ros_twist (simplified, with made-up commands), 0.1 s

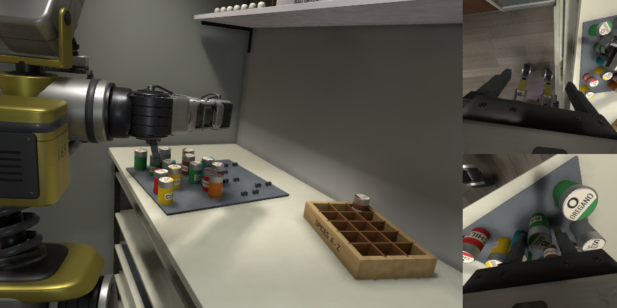R 500 -217 69, 3 -21 -98, 99 14 0, 56. L 402 37 272, 0 0 -100, 0 -100 0, 110. Base. Camera -685 -275 444, 95 -16 -27, -14 -99 10

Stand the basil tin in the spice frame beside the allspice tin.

right_twist: {linear: {x: -0.001, y: -0.001, z: 0.006}, angular: {x: 0.00, y: 0.00, z: 0.00}}
right_gripper: {position: 0.038}
left_twist: {linear: {x: 0.000, y: 0.000, z: 0.000}, angular: {x: 0.00, y: 0.00, z: 0.00}}
left_gripper: {position: 0.110}
cmd_vel: {linear: {x: 0.000, y: 0.000}, angular: {z: 0.00}}
